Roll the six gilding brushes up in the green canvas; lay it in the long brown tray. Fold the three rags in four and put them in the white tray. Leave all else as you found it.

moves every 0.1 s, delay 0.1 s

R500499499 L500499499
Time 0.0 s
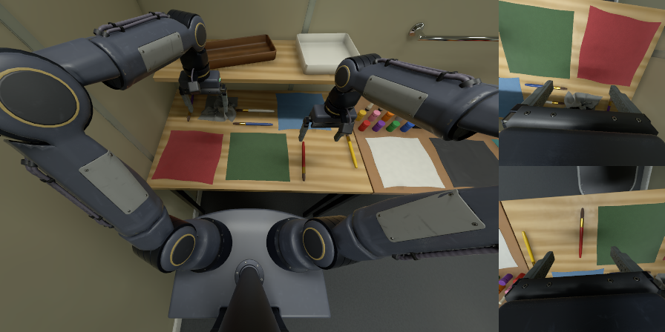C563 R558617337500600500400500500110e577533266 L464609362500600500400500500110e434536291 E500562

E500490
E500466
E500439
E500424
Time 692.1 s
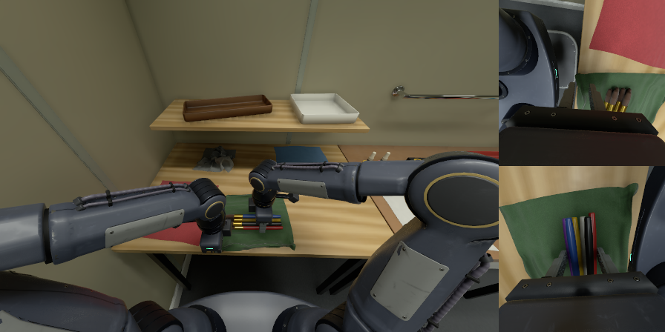C543 R510638325500600500499500400056e564542282 L476633303500600500501500600026e422539258 E500542

R500499502
R500499503
R500499503
R500500502
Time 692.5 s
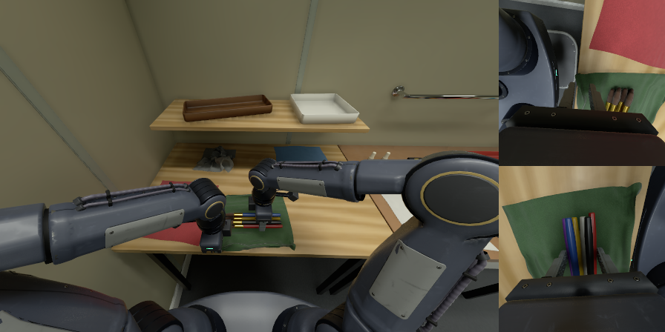C543 R510638327500600500499500400056e564543283 L476633304500600500501500600026e422539258 E500542

R500500501
R500500501
R501500500
hold
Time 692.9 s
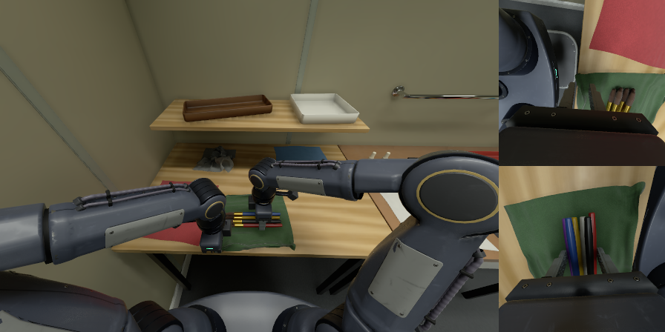C543 R510638327500600500499500400056e563543283 L476633303500600500501500600026e422539258 E500542

R500500499
hold
hold
hold
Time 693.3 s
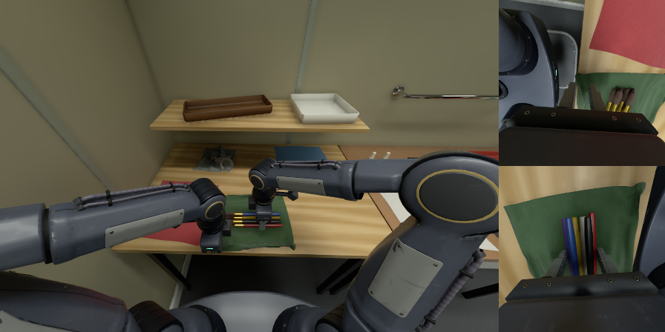C543 R510638327500600500499500400056e563543283 L476633303500600500501500600026e422539258 E500542

R500499499500500500506
hold
hold
hold
hold
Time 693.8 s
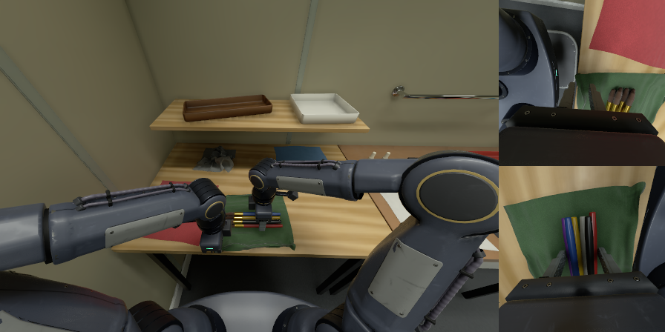C543 R510638327500600500499500400062e563543283 L476633303500600500501500600026e422539258 E500542

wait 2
R500498499
R500496499
R500493499
R500491499
R500490499
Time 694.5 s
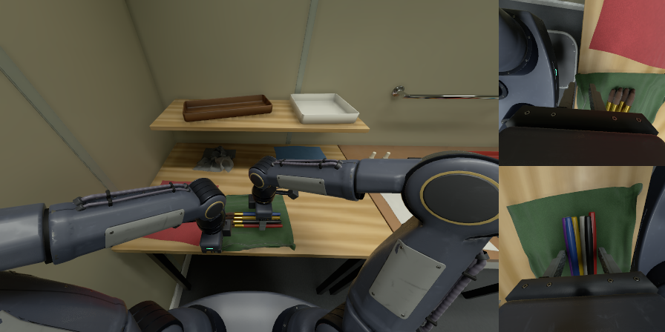C543 R510636327500600500499500400062e564543282 L476633303500600500501500600026e422539258 E500542

R501488498
R502485497
R504485494
R505490490
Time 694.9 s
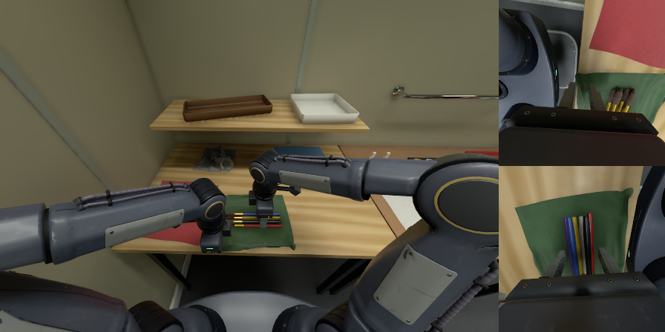C543 R511630326500600500499500400062e565542279 L476633303500600500501500600026e422539258 E500542

R505494491
hold
R501499498
hold
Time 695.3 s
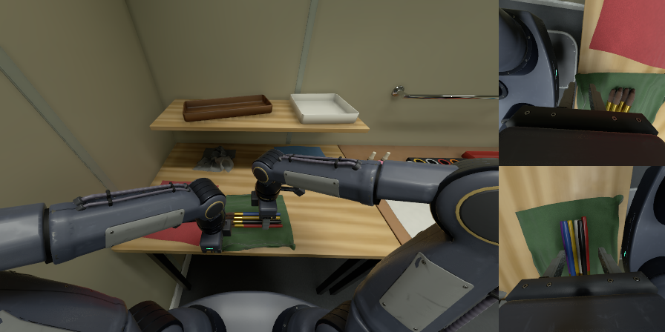C543 R512629324500600500499500400062e567541276 L476633304500600500501500600026e422539258 E500542

hold
R505499488500500500460
R511499476
R514499470
R513499471
